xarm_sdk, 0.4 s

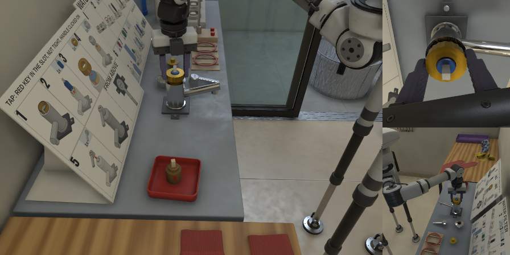R 693 167 114, 0 0 -100, -83 -56 0, 49. Camera 383 856 575, 27 -70 -66, -93 -36 1
arm.set_servo_cartesian([693.3, 166.9, 113.9, 179.9, 0.1, -56.1])
arm.set_gripper_position(382)

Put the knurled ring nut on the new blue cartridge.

arm.set_servo_cartesian([693.9, 168.1, 109.9, 180.0, 0.1, -56.5])
arm.set_gripper_position(467)
